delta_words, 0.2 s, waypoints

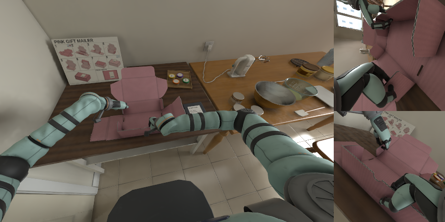R -72 545 292, -26 96 -12, -30 4 95, 0, tips 16 26 104, 17 35 101, 4 34 101. L -244 512 418, -18 81 55, -97 -7 -22, 0, tips 13 -31 90, 16 -42 92, 5 -38 53. Base. Head -11 43. Camera 581, 2 79 61, 100 -3 0

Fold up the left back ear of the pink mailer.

R down 11 away 2 cw 1t501536481i498485490m501494497 L left 5 down 10 near 25 tipnear 1 ccw 4 open 1t504484491i504515487m500500499 B500500500 E501500
